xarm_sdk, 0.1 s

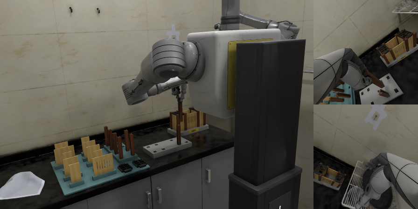R 634 -480 532, 0 0 -100, 99 -14 0, 104, tips 9 -10 133, 25 112 135, 7 113 135, -11 113 131. L 570 -145 296, 2 0 -100, -100 0 -2, 4, tips 16 -37 134, 17 -66 135, 7 -49 67, -11 -47 60. Base. Camera -608 692 647, 84 -48 -25, -51 -86 -5
right.set_servo_cartesian([633.9, -480.5, 532.5, 179.8, 0.0, 81.9])
right.set_gripper_position(850)
right.move_thumb(8.8, -10.0, 133.1)
right.move_index(24.9, 112.2, 134.9)
right.move_middle(6.5, 112.7, 135.3)
right.move_ring(-11.4, 113.1, 131.3)
left.set_servo_cartesian([570.1, -145.1, 296.4, -179.1, 0.1, -90.0])
left.set_gripper_position(31)
left.move_thumb(16.4, -37.2, 133.7)
left.move_index(16.7, -65.7, 135.4)
left.move_middle(7.4, -48.6, 67.5)
left.move_ring(-10.7, -47.1, 60.0)
base.move(0.0, 0.0, 0.0)

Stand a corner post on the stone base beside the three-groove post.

right.set_servo_cartesian([633.9, -480.3, 532.5, 179.8, -0.1, 81.9])
left.set_servo_cartesian([558.5, -167.5, 267.4, -179.4, -0.3, -90.3])
left.set_gripper_position(0)
left.move_thumb(16.3, -50.1, 130.0)
left.move_index(18.7, -51.7, 130.4)
left.move_middle(7.3, -48.6, 67.4)
left.move_ring(-10.7, -47.2, 60.0)
base.move(0.1, 0.0, 0.0)
